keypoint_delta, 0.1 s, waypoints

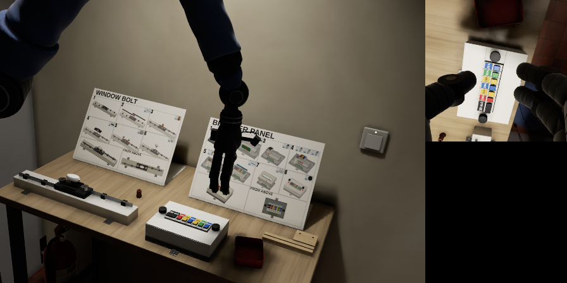R 87 598 1098, 0 100 1, -27 1 -96, 45, tips 0 -35 176, 15 32 178, -15 33 178. Base. Camera 829, 4 40 92, 100 -9 0

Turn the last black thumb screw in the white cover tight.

done
